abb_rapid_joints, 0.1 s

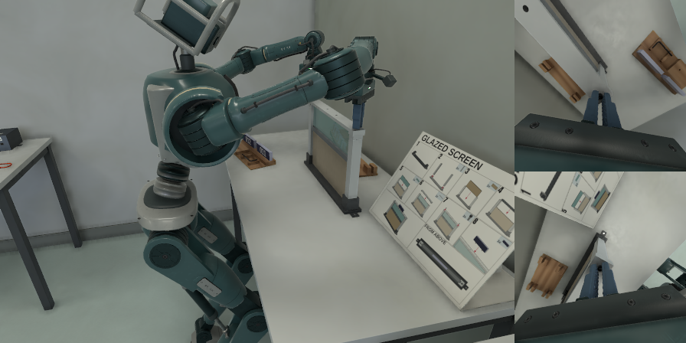R joints 113 21 -101 81 -68 92 104, 496 -74 297, 0 0 -100, -72 -70 0, 9. L joints 105 53 -87 87 -82 105 -106, 495 315 298, 0 0 -100, -64 77 0, 9. Torso joints 349. Base. Camera 49 -962 608, 14 89 -43, 98 -18 -5
T_ROB_R: MoveAbsJ [113.5,20.6,-100.6,80.8,-68.2,91.8,104.3], vmax, fine, tool0;
T_ROB_R: g_MoveTo 8.7;
T_ROB_L: MoveAbsJ [104.6,52.9,-87.2,86.5,-82.1,104.8,-105.6], vmax, fine, tool0;
T_ROB_L: g_MoveTo 8.7;
Set_torso [349.1];
Set_base [0.0,0.0,0.0];

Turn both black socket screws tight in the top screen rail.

T_ROB_R: MoveAbsJ [115.2,20.2,-103.1,80.7,-66.2,90.4,130.0], vmax, fine, tool0;
T_ROB_R: g_MoveTo 0.0;
T_ROB_L: MoveAbsJ [104.7,52.9,-87.3,86.5,-81.9,104.7,-132.6], vmax, fine, tool0;
T_ROB_L: g_MoveTo 0.0;
Set_base [-0.1,0.2,0.0];
